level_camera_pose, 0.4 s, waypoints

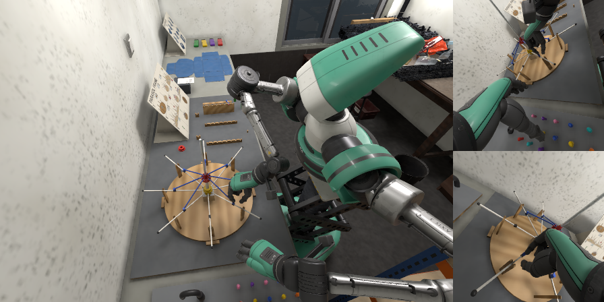R 27 698 407, -10 99 -7, -99 -9 13, 5, tips 15 33 124, 16 61 125, 7 44 74, -10 41 66, -21 39 60. L 91 650 181, 0 100 -1, 68 -1 -73, 96, tips 15 12 123, 21 -106 124, 4 -106 125, -12 -107 122, -28 -104 102. Base. Camera 826, -1 73 69, 100 2 0
R507674352490599493401491513005t500500500i500500500m500500500r500500500l500500500 L523662295500600499568499427096t500500500i500500500m500500500r500500500l500500500 B500500500

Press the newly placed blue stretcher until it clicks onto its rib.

R507678352m499500500l501500499
